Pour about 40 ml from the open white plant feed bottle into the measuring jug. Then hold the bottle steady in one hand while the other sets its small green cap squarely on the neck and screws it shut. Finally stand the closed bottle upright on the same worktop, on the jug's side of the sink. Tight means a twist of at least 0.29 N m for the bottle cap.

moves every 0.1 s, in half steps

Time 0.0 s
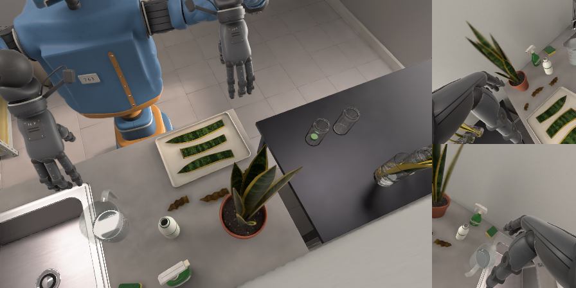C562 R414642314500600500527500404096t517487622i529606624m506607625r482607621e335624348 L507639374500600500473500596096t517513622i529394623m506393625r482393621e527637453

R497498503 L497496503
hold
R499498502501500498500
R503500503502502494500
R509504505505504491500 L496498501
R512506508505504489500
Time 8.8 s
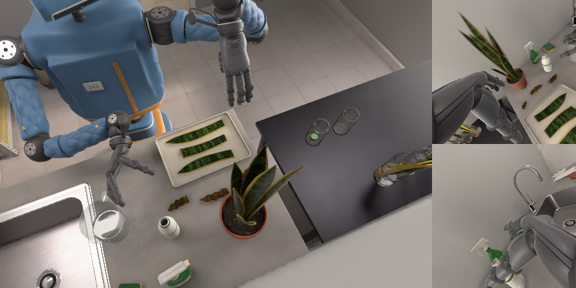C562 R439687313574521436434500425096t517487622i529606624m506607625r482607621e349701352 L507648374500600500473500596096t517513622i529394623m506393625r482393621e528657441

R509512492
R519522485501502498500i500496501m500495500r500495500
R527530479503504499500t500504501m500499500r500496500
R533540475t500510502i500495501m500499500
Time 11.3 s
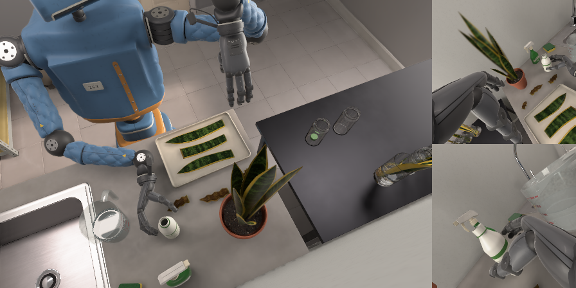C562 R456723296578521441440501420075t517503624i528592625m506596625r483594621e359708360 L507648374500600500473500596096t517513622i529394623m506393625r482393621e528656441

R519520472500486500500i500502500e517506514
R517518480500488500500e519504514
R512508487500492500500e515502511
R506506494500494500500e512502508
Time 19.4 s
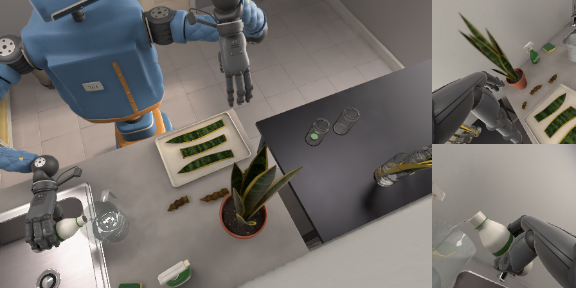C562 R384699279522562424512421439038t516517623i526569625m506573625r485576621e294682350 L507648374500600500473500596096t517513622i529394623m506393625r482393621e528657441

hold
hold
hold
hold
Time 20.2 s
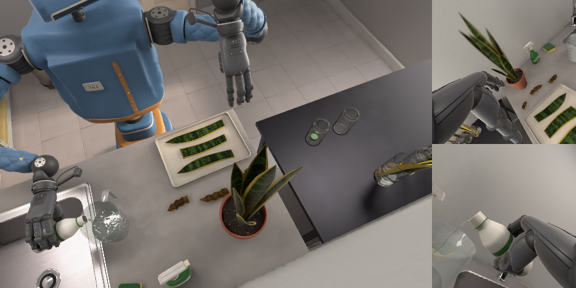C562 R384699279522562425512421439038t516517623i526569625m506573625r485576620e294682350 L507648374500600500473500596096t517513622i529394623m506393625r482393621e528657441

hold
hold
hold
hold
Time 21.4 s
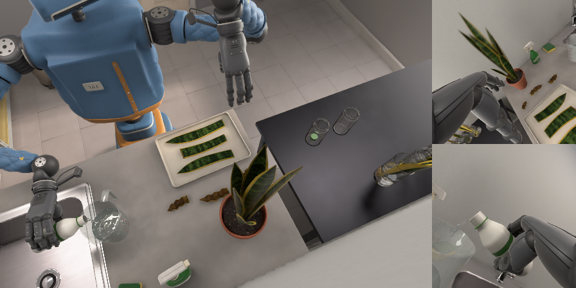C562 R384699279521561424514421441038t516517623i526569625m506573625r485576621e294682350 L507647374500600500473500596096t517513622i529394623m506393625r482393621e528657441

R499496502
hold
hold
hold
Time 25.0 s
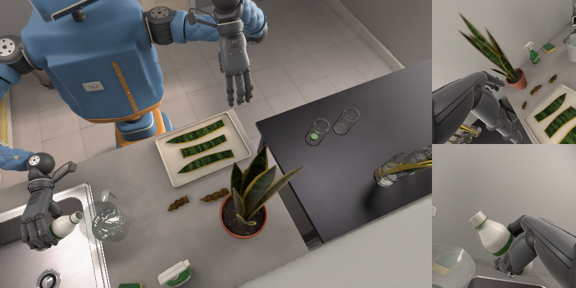C562 R386694280537562431496427432038t516517623i526569625m506573625r485576621e293682350 L507647374500600500473500596096t517513622i529394623m506393625r482393621e528657441

R503472505507500483500
R501478504503500490500
hold
R499494502501500498500
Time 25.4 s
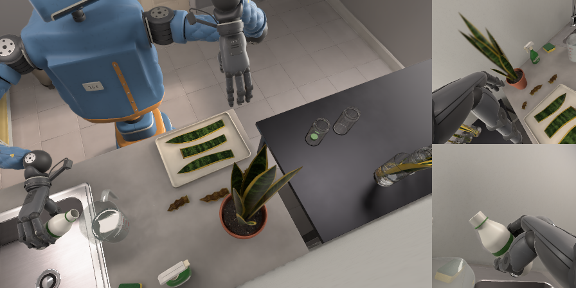C562 R387691280541561432492429430038t516517623i526569625m506573625r485576621e293682350 L507648374500600500473500596096t517513622i529394623m506393625r482393621e528657441

hold
hold
hold
hold
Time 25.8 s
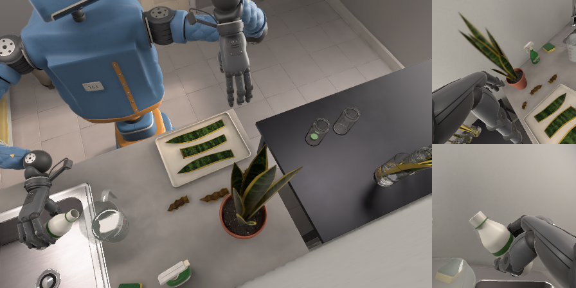C562 R387691280541561432491429430038t516517623i526569625m506573625r485576621e293682350 L507648374500600500473500596096t517513622i529394623m506393625r482393621e528657441

hold
R499498504
hold
hold
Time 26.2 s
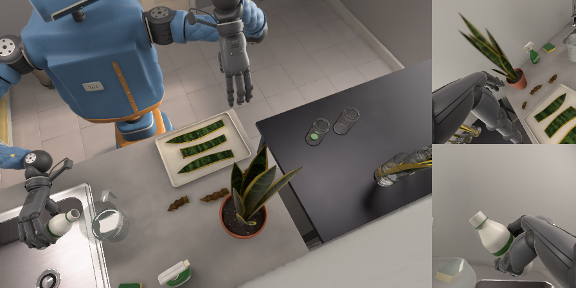C562 R387691280541561432491429430038t516517623i526569625m506573625r485576621e293682350 L507648374500600500473500596096t517513622i529394623m506393625r482393621e528657441

hold
R496494505501500496500
R495494509503500490500
R493494515507498485500e490498505
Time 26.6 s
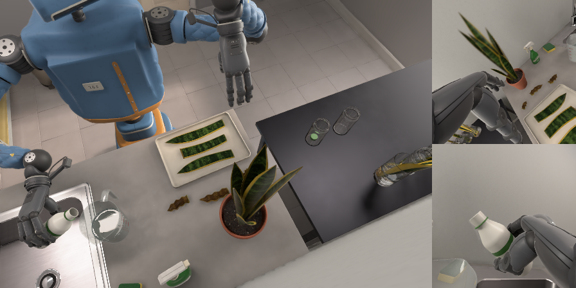C562 R387691281544561434488431429038t516517623i526569625m506573625r485576621e293683351 L507648374500600500473500596096t517513622i529394623m506393625r482393621e528657441

R492492519511498478500e487498507
R491490522513500473500e487504509
R490492524514500469500
R490494526514498469500
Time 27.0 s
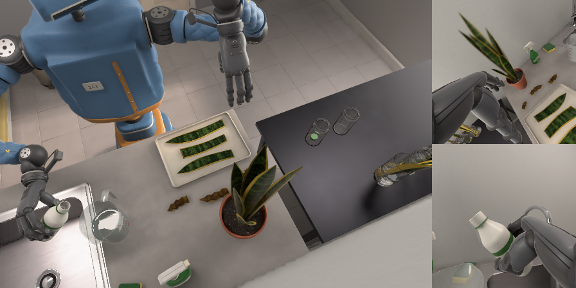C562 R386690286557556440475442422038t516517623i526569625m506573625r485576621e289683353 L507647374500600500473500596096t517513622i529394623m506393625r482393621e528657441

R491498531514498469500
R496506541513496473500
R500518552510494476500
R505530566507494479500e483526520
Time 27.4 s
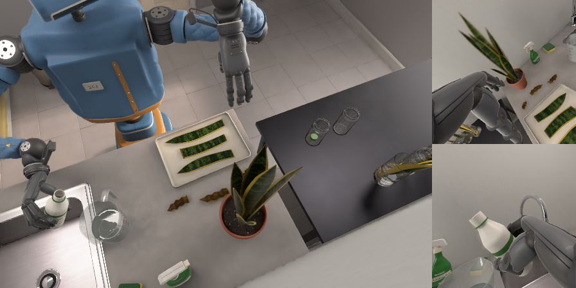C562 R386693296569549447467455417038t516517623i526569625m506573625r485576621e285688357 L507648374500600500473500596096t517513622i529394623m506393625r482393621e528657441

R509542578506492481500e487530521
R514550584505490485500e490538524
R513554586502490486500e494544527
R515554588502490486500e497546529
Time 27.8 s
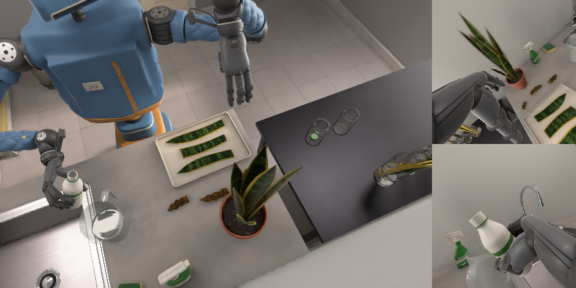C562 R389704314578541453468461413038t516517623i526569625m506573625r485576621e282696363 L507647374500600500473500596096t517513622i529394623m506393625r482393621e528657441

R515554588502490486500e499548529
R513548579502492486500e502544528
R511540566502492488500e503536524
R508526549502494492500
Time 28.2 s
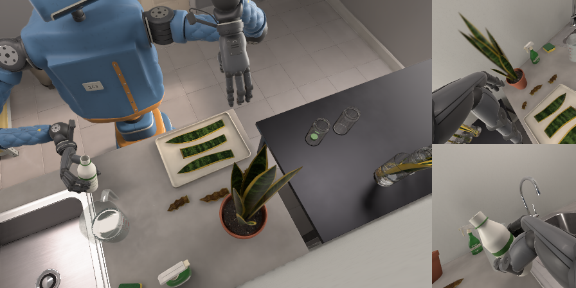C562 R392714330584534459470466411038t516517623i526569625m506573625r485576621e282705369 L507648374500600500473500596096t517513622i529394623m506393625r482393621e528657441

R503516530501496496500
R502506515
hold
R497498501500500500500
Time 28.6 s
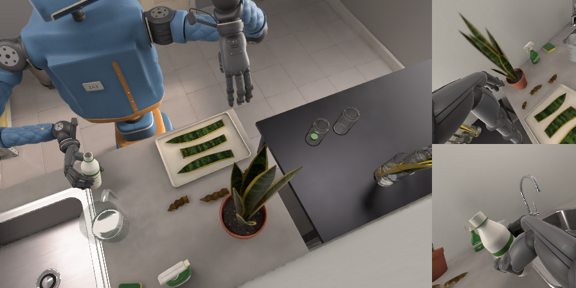C562 R392716333585533460471467410038t516517623i526569625m506573625r485576621e282708370 L507647374500600500473500596096t517513622i529394623m506393625r482393621e528657441

hold
Rt504531492i499482495m500489497
L497498501
L496498499497500501500
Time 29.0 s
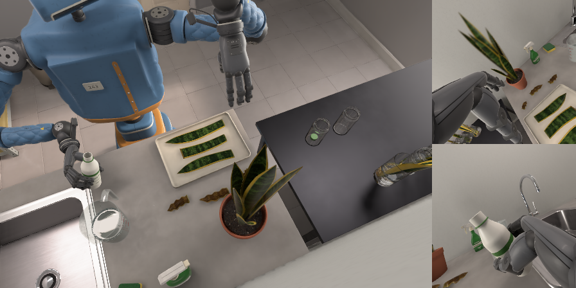C562 R392716333585533460471467410038t516517623i526569625m506573625r485576621e282707371 L507648373500600500473500596096t517513622i529394623m506393625r482393621e528657441

L495500494
L495502490497498503500e497510489
L494504486494498505500e497516482
L493506481494498506500
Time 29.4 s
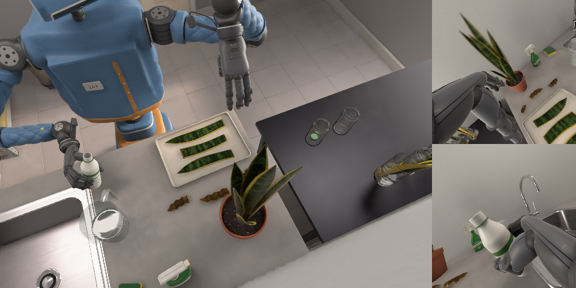C562 R392716333585533460471467410038t516517623i526569625m506573625r485576621e282707371 L506649370497600497472502596096t517513622i529394623m506393625r482393621e528659439

L492508479493498508500
L491508474491496510500e498522487
L490510472490496512500e497528482
L489514469490496514500e497530484
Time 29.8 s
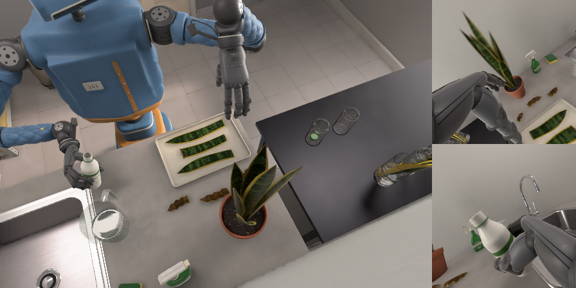C562 R392716333585533460471467410038t516517623i526569625m506573625r485576621e282707371 L504651364489599490469506595096t517513622i529394623m506393625r482393621e527663437

L491516468487494515500e496534486
L492516466486494517500e495536488
L492518464486492519500e494540486
L494520465485490521500e493544489
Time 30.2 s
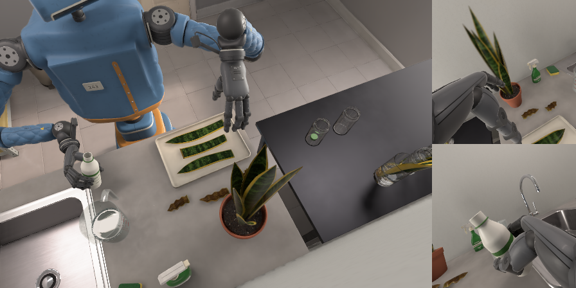C562 R392716333585533460471467410038t516517623i526569625m506573625r485576621e282707371 L502656355477595479463511592096t517513622i529394623m506393625r482393621e527670434

L496522465485490522500e492548493
L500524466484488524500e490550493
L504528468485486527500e487556494
L509530469485486527500e485558500
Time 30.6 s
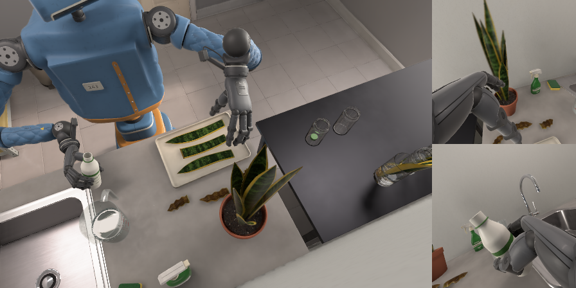C562 R392716333585533460471467410038t516517623i526569625m506573625r485576621e282707371 L502661347462586466452513587096t517513622i529394623m506393625r482393621e525682433

L517530474485484527500e484560505
L522534477485480529500e482562509
L529538482485478529500e481564515
L535542488485476529500e478564523
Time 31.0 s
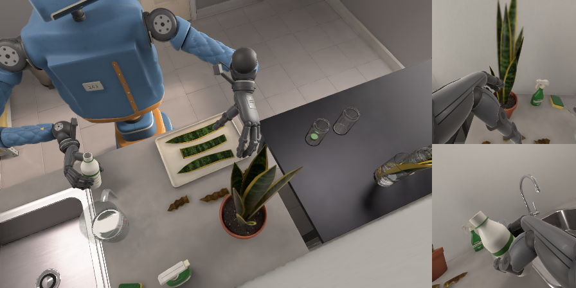C562 R392716333585533460471467410038t516517623i526569625m506573625r485576621e282707371 L508669341451571450437510577096t517513622i529394623m506393625r482393621e521695435

L543546497485474529500e476562530
L549550505487472529500
L555552511487470527500
L561556519488468526500
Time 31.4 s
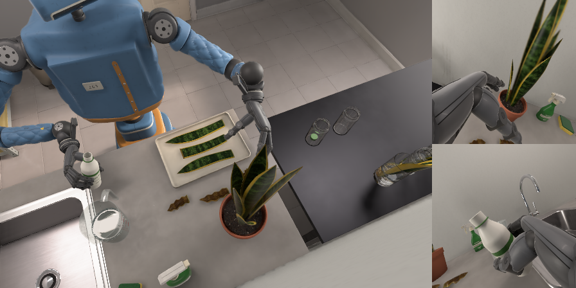C562 R392716333585533460471467410038t516517623i526569625m506573625r485576621e282707371 L520680342450554433421502561096t517513622i529394623m506393625r482393621e515708443

L566558529488468524500e470552549
L569560540490466520500e470544556
L572560552490464518500e469540559
L573560560491464516500e466536563
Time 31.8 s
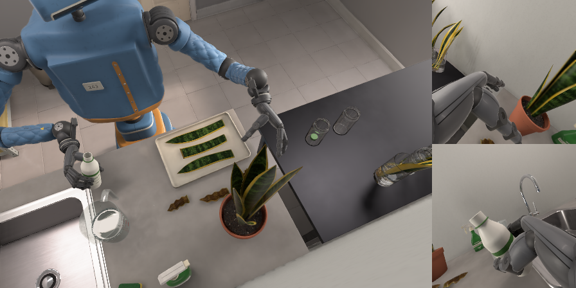C562 R392716333585533460471467410038t516517623i526569625m506573625r485576621e282707371 L536693350462541417408492539096t517513622i529394623m506393625r482393621e508719456

L575560569493464515500e466530563
L572556579495464511500e465524565
L570554586495466509500e465518567
L565548594496466505500e465512567
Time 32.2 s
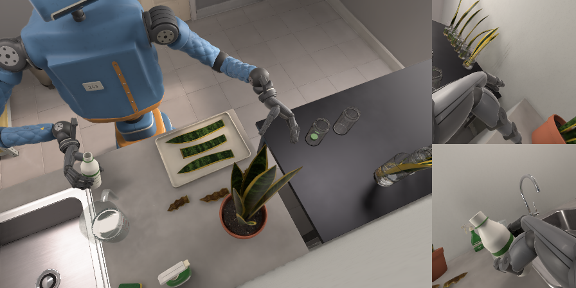C562 R392716333585533460471467410038t516517623i526569625m506573625r485576621e282707371 L553706368482535408402486514096t517513622i529394623m506393625r482393621e500725471

L562542599497468501500e465506567
L557534601498470499500e465502565
L552528602499470497500e468498561
L544522600499472496500e470494558
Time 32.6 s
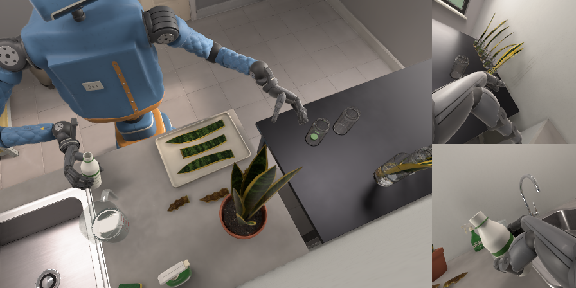C562 R392716333585533460471467410038t516517623i526569625m506573625r485576621e282707371 L566714390504534406401487491096t517513622i529394623m506393625r482393621e493725486

L539514598500476494500e471490554
L534508594502478494500e472488550
L529502589502480494500e476486545
L525498583502482492500e477486541
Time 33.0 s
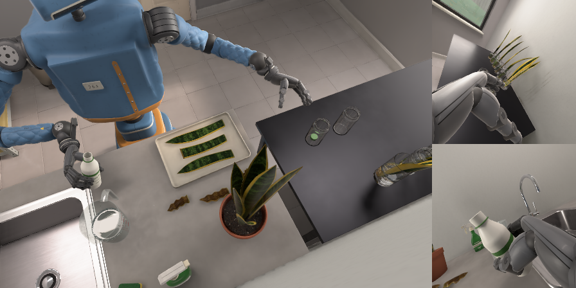C562 R392716333585533460471467410038t516517623i526569625m506573625r485576621e282707371 L574716410520534408403491476096t517513622i529394623m506393625r482393621e486722497

L521496575502484492500e478486537
L517492568502486492500e482486532
L513490559502488492500e483486528
L510490549502490494500e487488523
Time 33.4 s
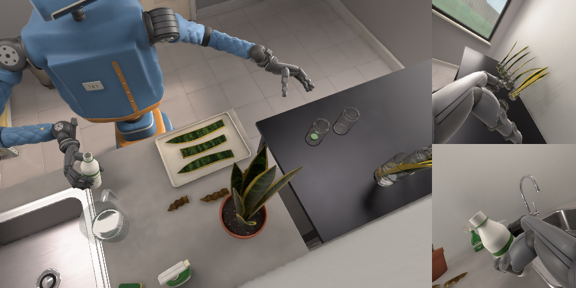C562 R392716333585533460471467410038t516517623i526569625m506573625r485576621e282707371 L578715424531534411406497466096t517513622i529394623m506393625r482393621e482719505

L507490540501494496500e490490518
L503492530501496496500e491492514
L502494521501496496500e493494508
L500494513
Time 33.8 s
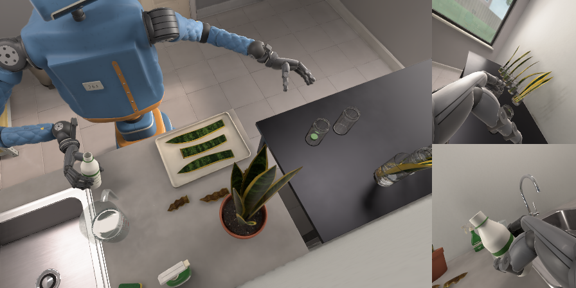C562 R392716333585533460471467410038t516517623i526569625m506573625r485576621e282707371 L579714429535534413407500463096t517513622i529394623m506393625r482393621e480717508

hold
hold
hold
hold
